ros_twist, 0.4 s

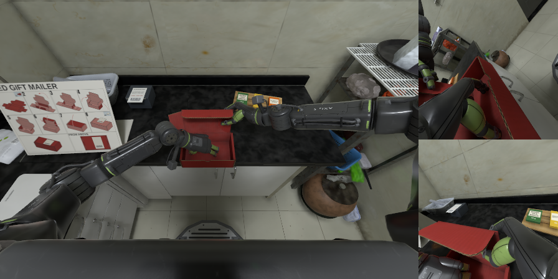R 518 -55 935, -8 76 -64, 100 10 -1, 7, tips 15 35 123, 23 58 125, 6 57 124, -10 43 56, -22 42 51. L 438 28 809, 25 -3 -97, 1 100 -3, 88, tips 12 4 124, 22 -98 125, 7 -98 125, -10 -41 64, -21 -39 59. Base. Head 0 55. Camera 92 -1 1411, 57 0 -82, 0 -100 0

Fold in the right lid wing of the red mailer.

right_twist: {linear: {x: -0.004, y: -0.004, z: -0.002}, angular: {x: 0.00, y: 0.00, z: 0.00}}
right_gripper: {position: 0.000}
right_thumb: {thumb_x: 0.000, thumb_y: 0.021, thumb_z: -0.008}
right_index: {index_x: -0.002, index_y: -0.009, index_z: -0.003}
right_middle: {middle_x: 0.000, middle_y: -0.012, middle_z: -0.005}
right_ring: {ring_x: 0.000, ring_y: 0.000, ring_z: 0.000}
right_little: {little_x: 0.000, little_y: 0.000, little_z: 0.000}
left_twist: {linear: {x: 0.000, y: 0.000, z: 0.000}, angular: {x: 0.00, y: 0.00, z: 0.00}}
left_gripper: {position: 0.087}
left_thumb: {thumb_x: 0.000, thumb_y: 0.000, thumb_z: 0.000}
left_index: {index_x: 0.000, index_y: 0.000, index_z: 0.000}
left_middle: {middle_x: 0.000, middle_y: 0.000, middle_z: 0.000}
left_ring: {ring_x: 0.000, ring_y: 0.000, ring_z: 0.000}
left_little: {little_x: 0.000, little_y: 0.000, little_z: 0.000}
cmd_vel: {linear: {x: 0.000, y: 0.000}, angular: {z: 0.000}}
head: {pan: 0.00, tilt: 0.00}
